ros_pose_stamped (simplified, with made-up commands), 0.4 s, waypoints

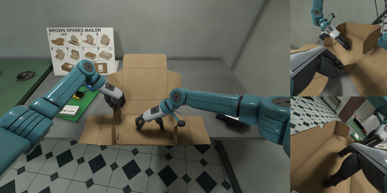R 508 -26 816, 1 2 -100, 5 100 2, 94, tips 15 -8 124, 21 102 126, 6 101 125. L 583 135 874, 0 1 -100, 4 100 1, 4, tips 15 -34 125, 21 -53 126, 4 -54 125. Base. Head 0 45. Camera 143 0 1378, 71 0 -70, 0 -100 0
right_pose: {position: {x: 0.5079, y: -0.0257, z: 0.8155}, orientation: {x: 0.026, y: 1.000, z: 0.011, w: 0.006}}
right_gripper: {position: 0.0943}
right_thumb: {thumb_x: 0.0153, thumb_y: -0.0080, thumb_z: 0.1241}
right_index: {index_x: 0.0212, index_y: 0.1018, index_z: 0.1255}
right_middle: {middle_x: 0.0058, middle_y: 0.1007, middle_z: 0.1247}
left_pose: {position: {x: 0.5827, y: 0.1350, z: 0.8735}, orientation: {x: 0.022, y: 1.000, z: 0.003, w: 0.000}}
left_gripper: {position: 0.0043}
left_thumb: {thumb_x: 0.0149, thumb_y: -0.0344, thumb_z: 0.1246}
left_index: {index_x: 0.0210, index_y: -0.0529, index_z: 0.1262}
left_middle: {middle_x: 0.0043, middle_y: -0.0545, middle_z: 0.1253}
base: {forward: 0.0000, left: 0.0000, turn_left: 0.000}
head: {pan: -0.002, tilt: 0.780}

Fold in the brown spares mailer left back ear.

right_pose: {position: {x: 0.5066, y: -0.0301, z: 0.8027}, orientation: {x: 0.026, y: 1.000, z: -0.001, w: 0.001}}
right_gripper: {position: 0.0955}
right_thumb: {thumb_x: 0.0153, thumb_y: -0.0100, thumb_z: 0.1236}
right_index: {index_x: 0.0212, index_y: 0.1029, index_z: 0.1254}
right_middle: {middle_x: 0.0046, middle_y: 0.1031, middle_z: 0.1258}
left_pose: {position: {x: 0.5840, y: 0.1350, z: 0.8725}, orientation: {x: 0.022, y: 1.000, z: 0.003, w: -0.001}}
left_gripper: {position: 0.0000}
left_thumb: {thumb_x: 0.0160, thumb_y: -0.0491, thumb_z: 0.1203}
left_index: {index_x: 0.0199, index_y: -0.0463, index_z: 0.1222}
left_middle: {middle_x: 0.0043, middle_y: -0.0495, middle_z: 0.1233}
head: {pan: 0.000, tilt: 0.780}
